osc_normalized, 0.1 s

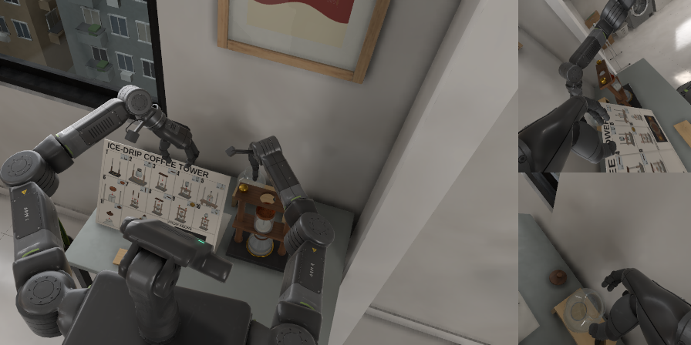R 692 -44 934, -1 0 -100, 97 26 -1, 69, tips 15 5 124, 24 89 125, 6 89 125, -10 40 66, -22 39 59. L 530 155 1082, 0 0 -100, -9 100 0, 38, tips 14 -20 125, 24 -73 125, 6 -73 126, -9 -40 65, -22 -39 59. Base. Camera -253 -151 2037, 64 6 -76, 20 -98 9

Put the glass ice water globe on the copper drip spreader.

[0.000, 0.000, -0.037, 0.000, 0.000, 0.000, -0.38, 0.000, 0.020, 0.000, 0.000, -0.012, 0.000, 0.000, -0.018, 0.000, 0.000, 0.000, 0.000, 0.000, 0.000, 0.000, 0.000, 0.000, 0.000, 0.000, 0.000, 0.000, 0.21, 0.000, 0.000, 0.000, 0.000, 0.000, 0.000, 0.000, 0.000, 0.000, 0.000, 0.000, 0.000, 0.000, 0.000, 0.000, 0.000, 0.000, 0.000]
